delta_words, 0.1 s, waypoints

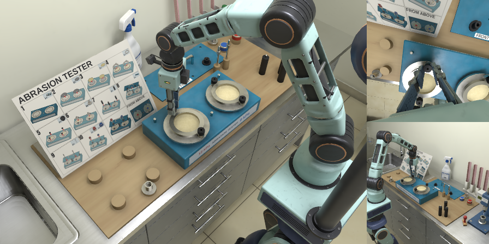R -23 862 798, 1 100 -1, 31 0 95, 24. Base. Camera 1002, 1 76 65, 100 -1 0

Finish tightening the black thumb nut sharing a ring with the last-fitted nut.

R left 1 away 1 cw 47 close 10 B500500500
